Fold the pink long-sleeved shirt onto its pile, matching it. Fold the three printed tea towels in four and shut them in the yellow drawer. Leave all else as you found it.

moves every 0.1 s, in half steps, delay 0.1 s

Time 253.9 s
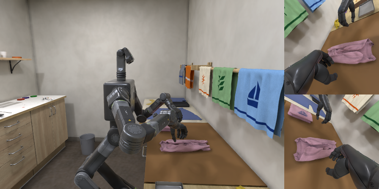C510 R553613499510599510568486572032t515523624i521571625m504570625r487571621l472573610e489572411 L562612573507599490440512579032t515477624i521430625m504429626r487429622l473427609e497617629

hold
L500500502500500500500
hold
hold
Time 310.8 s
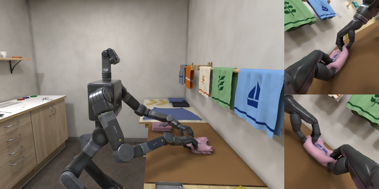C510 R583641520555582516578443524007t517541622i521563626m504564625r487559622l473560609e473617461 L585641551534582454452558566008t516459622i520435625m504436625r487439622l472439609e495604632

R502474498e511488487 L502474500
R502468500r500499500e513486487 L502468500
R504458498e515484485 L504458502
R502452500e517486485 L504452502r500501500
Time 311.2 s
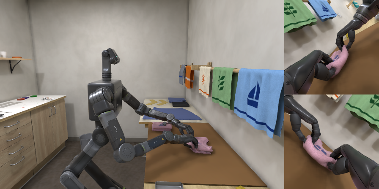C510 R584637519555582516578443524007t517541622i521563626m504564625r487559622l473560609e475615459 L586637551534582454452557566008t516459622i520435625m504436625r487439622l472439609e497601634

R502448500 L504448502
R502448500500500502500 L504446502502500502500
R504446498500500504500 L504446500
R504446498498500504500 L504446500504500504500
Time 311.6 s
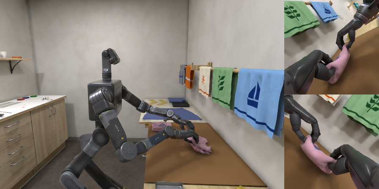C510 R585628519555582516579443524007t517541622i521563626m504564625r487559622l473560609e478612456 L587628551534582454451557566008t516459622i520435625m504436625r487440622l472439609e500596638

R504446498498500506500 L504446498504500504500
R504446498498500506500 L504444500506500504500
R504446498498500506500 L502446500506500504500
R502448500498500506500 L502446500e519466509
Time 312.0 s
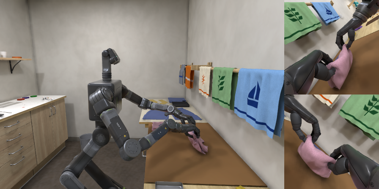C510 R586619519552584515581446524007t517541622i521563626m504564625r487558622l473560609e483608454 L588619551532584457450554568008t516459622i520435625m504436625r487440622l472439609e503590640

R500448500498500506500 L502448498504500504500
R500446500498500506500 L500448500504500504500
R500446498496500504500 L498446500506500504500
R498446500498500506500 L496446500506500504500
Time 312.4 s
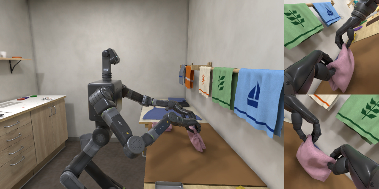C510 R586609519548586514583450524007t517541622i521563626m504564625r487558622l473560609e489603453 L589609551530586459449551569008t516459622i520435625m504436625r487440622l472439609e507584642

R496446500498500506500r500499500e528468494 L496444498506500504500
R496446500498500506500 L496446498504500504500i500513496
R494448498498500506500 L494446498504500504500
R494450500498500506500 L494450498504500504500
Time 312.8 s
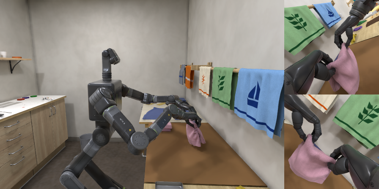C510 R586600519545588513585453525007t517541622i521563626m504564625r487558622l473560609e494597452 L588600551528588463448547571008t516459622i520435625m504436625r487440622l472439609e509578642

R494454500498500504500 L494454498504500502500
R494460500498500504500m501495498 L492460499504500502500
R494468498 L492468499
R494474500498500502500 L494474500502500502500
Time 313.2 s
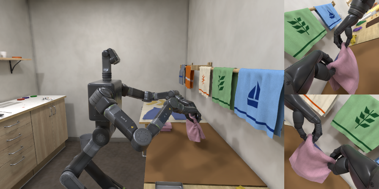C510 R585592519542590512586456526007t517541622i521562626m504564625r487558622l473560609e498593453 L587591551526590465447544572008t516459622i521435625m504436625r487440622l472439609e511574642

R496484500 L496484500
hold
hold
R498498498
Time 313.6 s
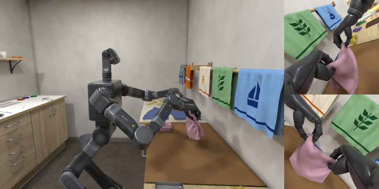C510 R585588519541591511587458526007t517541622i521562626m505564625r487558622l473560609e499591453 L587588551525590466446543573008t516459622i521435625m504436624r487440622l472439609e512572642

hold
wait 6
R502496498502496500500 L496496498502494500500
R506494498502490500500 L494494498502490500500
R514490497500484500500 L492492497500484500500
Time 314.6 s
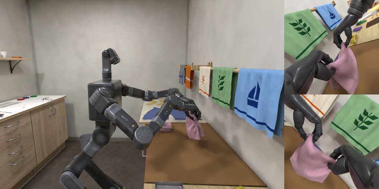C510 R585588519541591513586457527007t517541622i521562626m505564625r487558622l473560609e499591453 L587588551526591467445542572008t516459622i521435625m504436624r487440622l472439609e512572642

R518490497500478500500 L492492497500480500500
R522490497500474500500 L492490495500476500500
R522490495500474500500 L492488495500474500500
R522488497500472500500 L492488495500472500500
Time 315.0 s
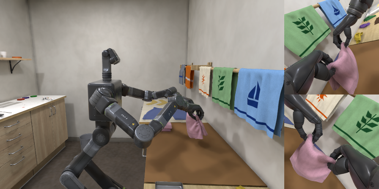C510 R589587519538591518582458539007t518541622i521562626m505563625r487558622l473560609e500588450 L586587551530591470436542564008t516459622i521435625m504436624r487440622l472439609e511573642

R522488499500472500500 L490488495500472498500
R524488498500472500500 L492488493500472498500
R524488500500474500500 L492488493500472500500
R524488500502472498500 L491488491500472500500
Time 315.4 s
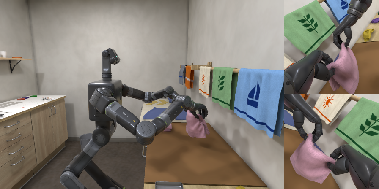C510 R594585519534591524573458554007t518541622i521562626m505563624r487558622l473560609e503583449 L585585550535590476425543551008t515459622i521435625m504436624r487440622l472439609e512575640

R522488503502472498500 L491490491502472500500
R522488501500472500500 L491490489500472500500
R522486503500474500500 L493488490500472500500e516500469
R520488505500474500500 L493488490500474500500r500501500
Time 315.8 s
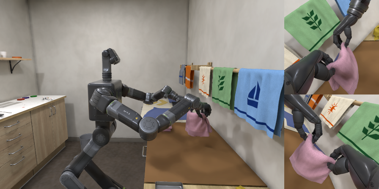C510 R598584519529591531562458566007t519541622i521562626m505563624r487558622l473560609e507579452 L584584548539591483417542536008t515459622i521436625m504436624r487440622l472439609e514577634

R518490505500476498500 L493490490502476500500
R514492503500480498500 L493492490502480500500
R510492501500486500500 L495492492500484500500
R504494502500492500500 L496494496
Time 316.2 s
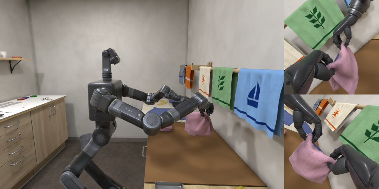C510 R602582520524591535552458574007t519541622i521562626m505563624r487558622l473560609e511574458 L583582547541591489412542523008t514459622i521436625m504436625r487440622l472439609e517577628

L496496500500496500500
L496498502
hold
hold
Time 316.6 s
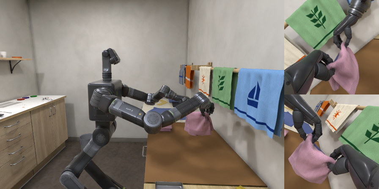C510 R602582521523591535550458576007t519541622i521562626m505563624r487558622l473560609e512573459 L583582546541591490412542521008t514459622i521436625m504436625r487440622l472439609e518577627

hold
hold
B500500501
B500500507
